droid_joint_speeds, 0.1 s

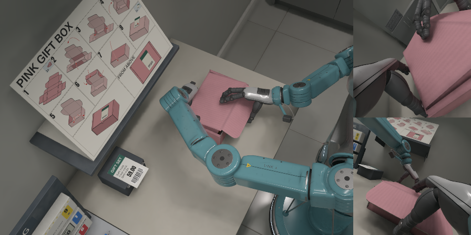R joints 29 25 -62 123 -28 -59 79, 468 7 81, 48 43 -77, 85 1 53, 96, tips 15 -18 121, 21 106 124, 4 106 125. L joints 87 16 -87 51 109 -54 -65, 635 55 62, 14 1 -99, -6 100 0, 96, tips 14 12 123, 20 -105 124, 4 -107 125. Torso joints 239. Base. Camera 218 701 1377, 28 -39 -88, -87 -49 -7

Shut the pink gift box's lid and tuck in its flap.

[0.25, -0.03, 0.11, 0.01, 0.48, -0.12, -0.17, 0.03, -0.004, 0.013, 0.002, 0.000, 0.000, 0.000, 0.000, 0.000, 0.000, 0.00, 0.00, 0.00, 0.00, 0.00, 0.00, 0.00, 0.00, 0.000, 0.000, 0.000, 0.000, 0.000, 0.000, 0.000, 0.000, 0.000, 0.000, 0.000, 0.000, 0.00]
